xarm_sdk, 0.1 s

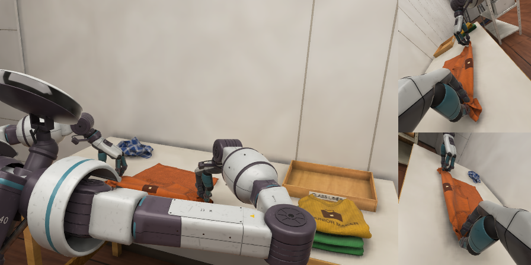R 646 -299 847, 0 -1 -100, 64 77 0, 4, tips 21 45 152, 30 70 156, 5 70 154. L 647 132 847, 5 2 -100, -37 93 0, 6, tips 21 -46 153, 30 -70 156, 6 -74 154. Base. Camera -501 -771 1487, 87 38 -30, 41 -91 3
right.set_servo_cartesian([646.4, -298.9, 847.4, -179.8, 0.4, 140.3])
right.set_gripper_position(31)
right.move_thumb(20.9, 45.5, 152.4)
right.move_index(29.7, 69.9, 155.6)
right.move_middle(5.5, 70.4, 154.2)
left.set_servo_cartesian([646.8, 131.7, 847.3, 179.9, 3.3, -158.2])
left.set_gripper_position(42)
left.move_thumb(20.7, -45.9, 152.8)
left.move_index(30.0, -70.4, 155.9)
left.move_middle(5.8, -73.9, 154.3)
base.move(0.0, 0.0, 0.0)

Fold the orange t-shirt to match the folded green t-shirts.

right.set_servo_cartesian([645.5, -301.1, 849.9, -179.8, 0.4, 140.4])
right.set_gripper_position(287)
right.move_thumb(21.6, 26.1, 153.1)
right.move_index(29.9, 88.4, 155.6)
right.move_middle(6.0, 85.8, 154.0)
left.set_servo_cartesian([646.7, 134.8, 850.4, 179.9, 3.3, -158.2])
left.set_gripper_position(304)
left.move_thumb(21.4, -26.4, 153.0)
left.move_index(30.0, -89.6, 154.8)
left.move_middle(6.1, -88.1, 154.8)
base.move(-0.1, -0.2, 0.0)
